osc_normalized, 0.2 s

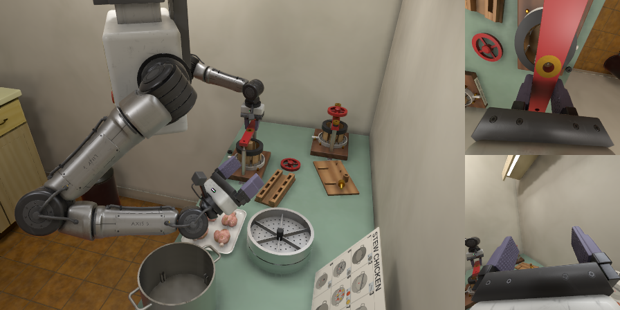R 199 -324 1256, 82 28 49, 28 -96 9, 94. L 428 329 1018, 0 0 -100, -86 51 0, 34. Base. Camera -6 -991 1757, 21 81 -54, 97 -25 0

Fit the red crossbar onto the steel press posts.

[0.000, 0.000, 0.000, 0.000, 0.000, 0.000, -1.00, 0.000, 0.000, -0.032, 0.000, 0.000, 0.000, 1.00, 0.000, 0.000, 0.000]
